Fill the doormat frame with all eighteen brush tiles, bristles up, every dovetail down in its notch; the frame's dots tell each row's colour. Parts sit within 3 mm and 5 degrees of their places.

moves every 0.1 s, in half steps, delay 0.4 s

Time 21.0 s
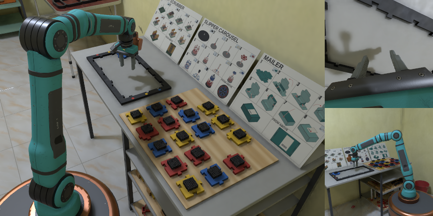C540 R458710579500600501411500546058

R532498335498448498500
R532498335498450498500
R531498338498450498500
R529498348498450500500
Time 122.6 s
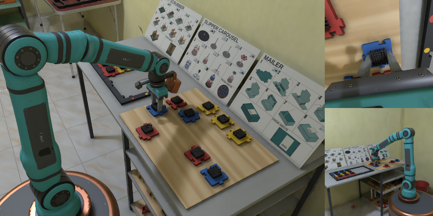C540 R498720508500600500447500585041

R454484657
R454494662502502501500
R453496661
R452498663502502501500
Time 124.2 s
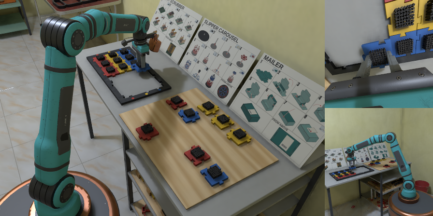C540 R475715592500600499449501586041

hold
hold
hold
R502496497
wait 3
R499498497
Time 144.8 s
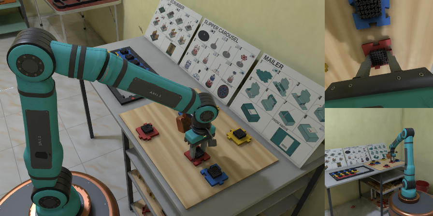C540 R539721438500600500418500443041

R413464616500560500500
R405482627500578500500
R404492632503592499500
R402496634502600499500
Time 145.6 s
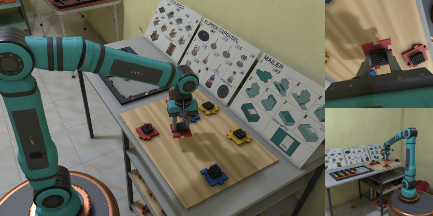C540 R523708460500600499402500482041

R402498632503604501500
R402498631503604500500
R402498633503604500500
R404498633503604499500
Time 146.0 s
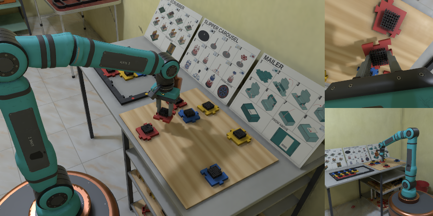C540 R505708486500600499412501548041

R403498633502604501500
R403500634502604501500
R402500634502604502500
R402498633502604502500
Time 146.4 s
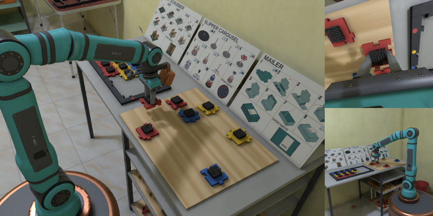C540 R488708509500600499456501590041

R403498634502604502500
R403500632503598501500
R405502630501588502500
R412506620501572502500
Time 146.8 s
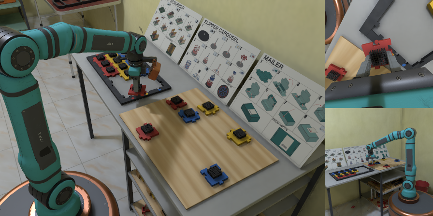C540 R472708531501600499517500599041

R422512609501556501500
R436526587502538501500
R452538566502522501500
R471544538
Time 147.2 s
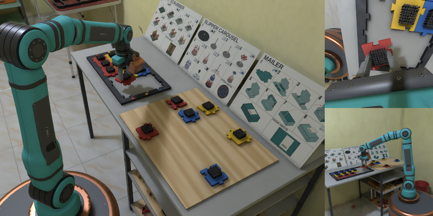C540 R458708551501600500564500577041

R487542518
R496528502
hold
hold
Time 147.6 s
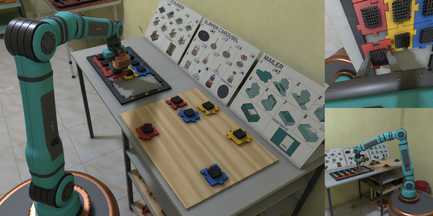C540 R444712570501600500585500552041

hold
hold
hold
hold
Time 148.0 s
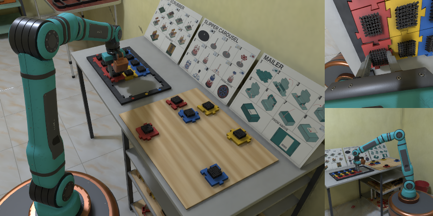C540 R442718573500600500586500551041

R501496498
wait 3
R499500497
R499502497
R499506497
R501510498
R501512498
R501512498
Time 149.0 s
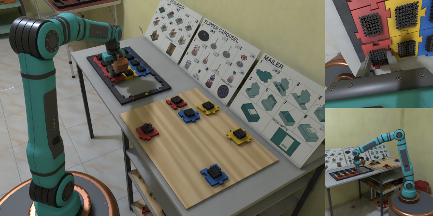C540 R443718573500600500586500551041

R501516498
R499510497
R499504497
hold
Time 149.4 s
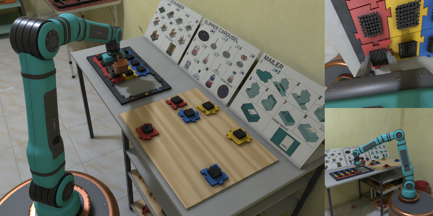C540 R443720573500600500586500551041

hold
R499500497500500500517
hold
hold
hold
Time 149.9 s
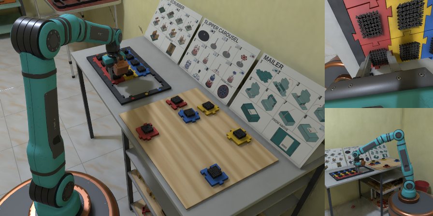C540 R443722573500600500586500551041

R500490496
R500468496
R509446485
R531434456
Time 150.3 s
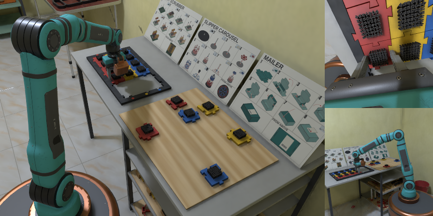C540 R443723573500600500586500551058

R555440419
R578456388
R588474371
R593490362
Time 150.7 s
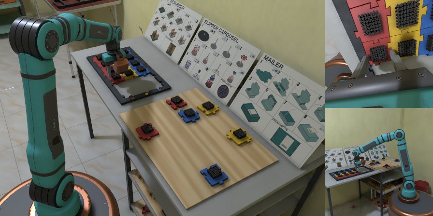C540 R443717572500600500586500551058

R595496359
R595498359
R597498360
R598498358498502499500
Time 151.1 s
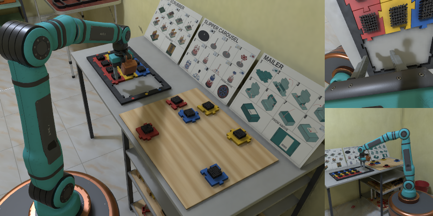C540 R456710553500600500586500551058

R598498358
R596500357
R594500358
R596500359
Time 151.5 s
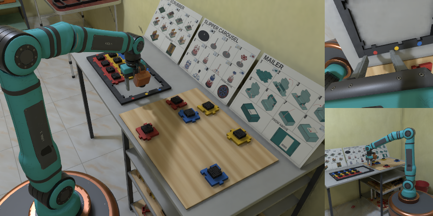C540 R473710530499600501586500551058

R596498359
R596498359
R596498359
R596498359499502497500
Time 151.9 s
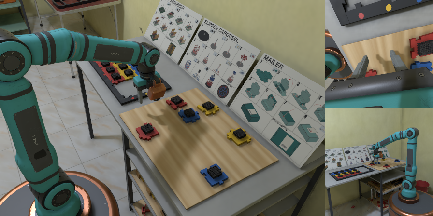C540 R489710506499600501586500550058

R596500359
R596498359
R597498359
R597498359
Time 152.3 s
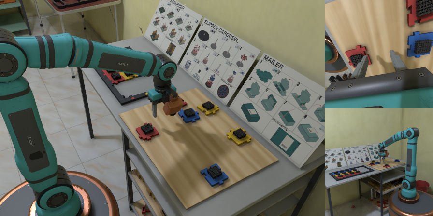C540 R506710482499600501586500550058

R597500359
R596500359
R594500363
R588500370
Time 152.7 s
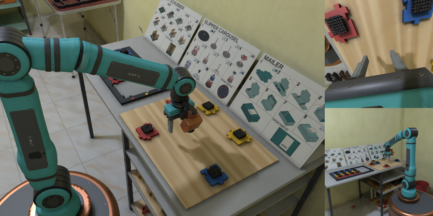C540 R520710462500600502587499550058

R581502383497502498500
R569506399
R556508417
R541512438
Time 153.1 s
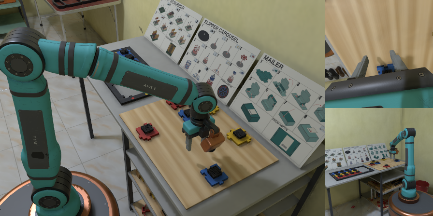C540 R537710438500600501587500550058

R528514458
R515510477
hold
hold
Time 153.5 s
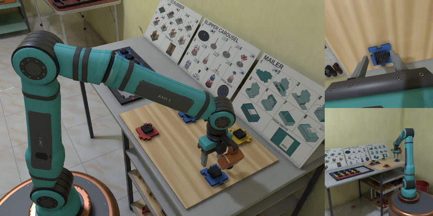C540 R549711420500600501587500549058

hold
hold
hold
R497498501
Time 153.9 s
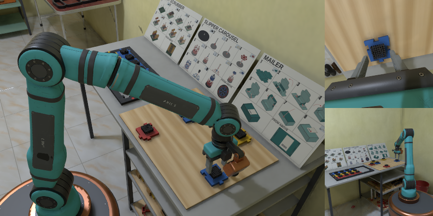C540 R553713414500600500587500549058

R496498503
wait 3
R497516501
R496534503
R496542503
R497534501
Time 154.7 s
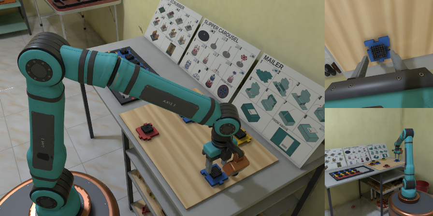C540 R553714415500600500587500549058

R497518501500500500500
hold
R497500501
R497498501500500500460
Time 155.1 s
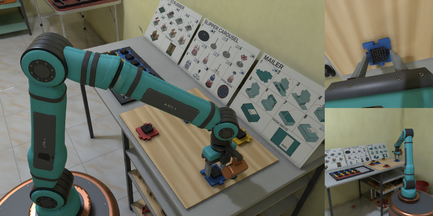C540 R553718415500600500587500549058

R498498499500500500460
R498496499500500500460
R498496499500500500490
R497496501500500500490
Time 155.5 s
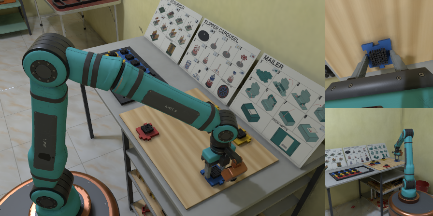C540 R553721415500600500587500549057

R497498501500500500490
hold
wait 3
R496472503
R494448510500498500500
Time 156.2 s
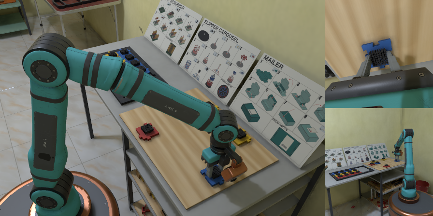C540 R553721415500600500587500549041

R481430542500492500500
R463430578500486500500
R448448618500478500500
R438466640500470500500
R434484653502460501500
R430492654502454501500
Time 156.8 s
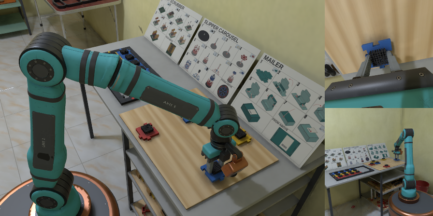C540 R553716416500600500587500549041

R430496657503450500500
R429498656503450500500
R430498658503450500500
R429498657501450502500
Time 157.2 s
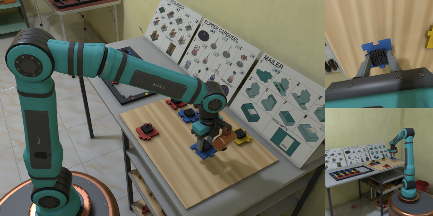C540 R543708439500600499577501564041

R430498658501448502500
R429500658503448501500
R431500658503448501500
R431500656503448501500
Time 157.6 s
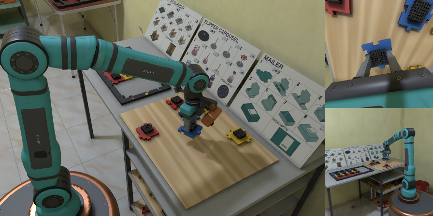C540 R531708465500600499556500583041

R431498658502448501500
R431498658502450500500
R430498658502450500500
R430498658502450500500
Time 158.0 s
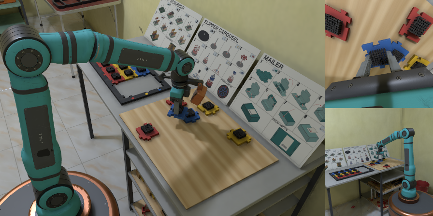C540 R520708492500600499528501596041

R431500657502448502500
R431498656502448502500
R431500657502452502500
R432500654502456500500
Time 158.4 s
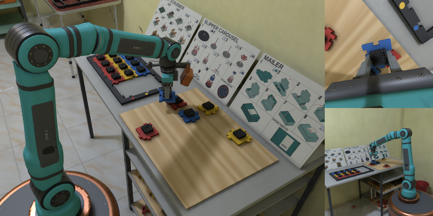C540 R508708519501600499498501600041

R437506646502464501500
R442512632502470501500
R454526609502480501500
R464538583
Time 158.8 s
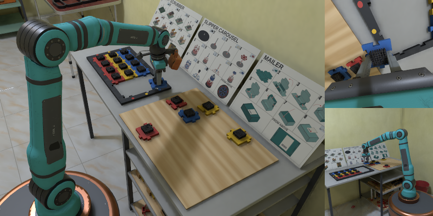C540 R497708546500600499468501595041

R479544550502496501500
R489544524
R497530505
hold
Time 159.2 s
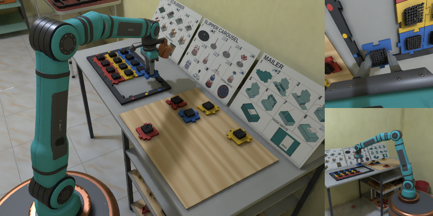C540 R488709567500600499452501588041

hold
hold
hold
hold
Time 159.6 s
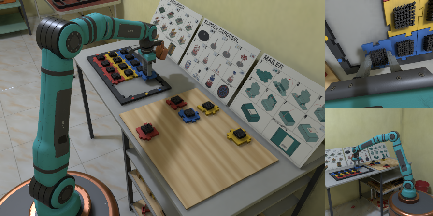C540 R484717576500600500450500586041

hold
R502496497
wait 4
R499498497
R499502497
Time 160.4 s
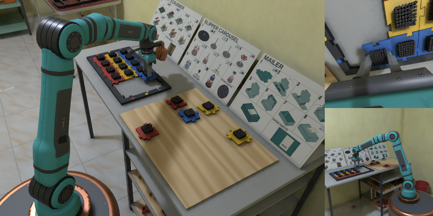C540 R484718576500600500450500586041

R499506497
R499508497
R501510498
R501510498
R501512498
R499512497
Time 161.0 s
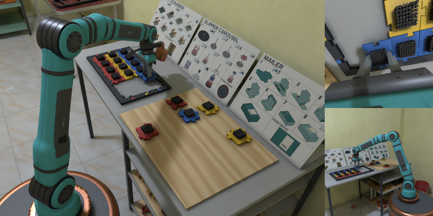C540 R484719575500600500450500586041

R499508497
hold
hold
hold
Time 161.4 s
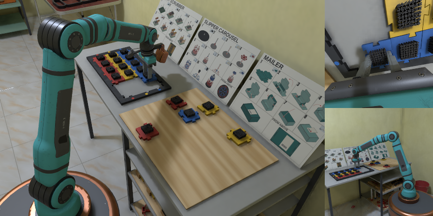C540 R484721576500600500450500586041

R499500497500500500517
hold
hold
hold
hold
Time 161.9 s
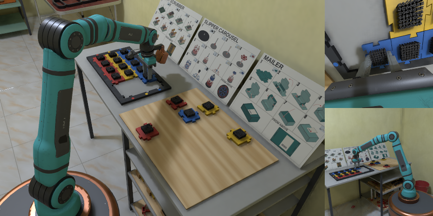C540 R484722575500600500450500586041

R501482498
R502462497
R520444482500506500500
R546436457500514500500
R577446431500530500500
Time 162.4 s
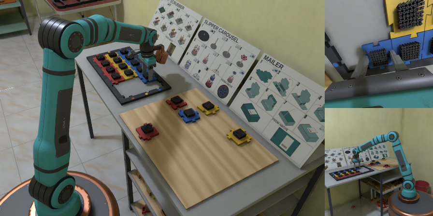C540 R484722575500600500450500586058

R601462411500544500500
R613480401500556500500
R619490397500564500500
R620494394500568500500
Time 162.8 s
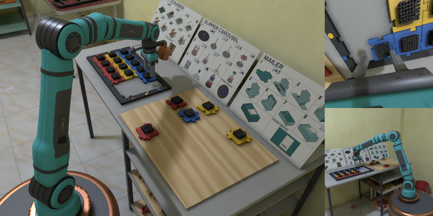C540 R489714572500600500454500589058

R619496393498570498500
R621498395498570498500
R619498395498568498500
R619498396500568498500
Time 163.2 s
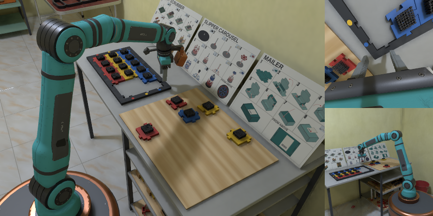C540 R508710555499600501485499599058

R619498396500568498500
R613500402497570499500
R604502410498570501500
R589504421498566501500
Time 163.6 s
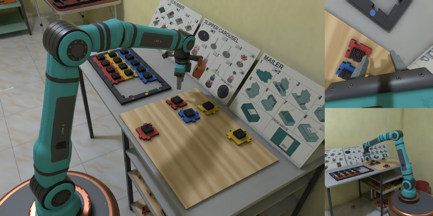C540 R526710540500600500521500598058

R575506433499562498500
R558510448499550499500
R544514462499534499500
R527510476498520499500
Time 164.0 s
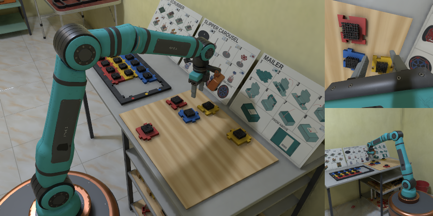C540 R545710523500600500559500581058

R512506487
hold
hold
hold
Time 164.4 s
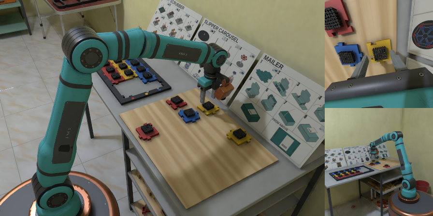C540 R558713513500600500582500558058

hold
hold
R496498502
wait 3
R497500501
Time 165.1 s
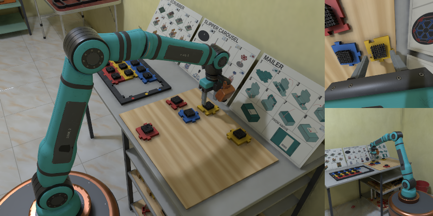C540 R559713512500600500583500555058

R497516501
R497534501
R499540502
R499534502
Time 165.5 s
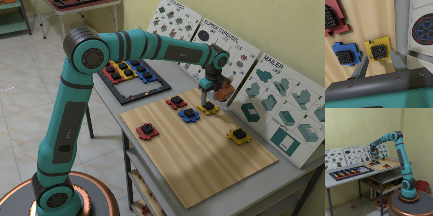C540 R558713512500600500583500556058

R497520501
hold
R498500499
R498496499500500500460
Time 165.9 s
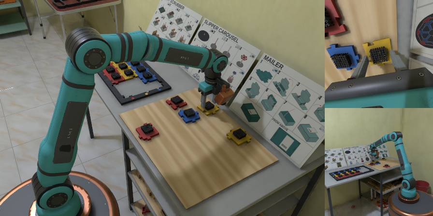C540 R558718512500600500583500556058

R498496499500500500460
R498496499500500500460
R498498499501500498490
R498498499501500498490
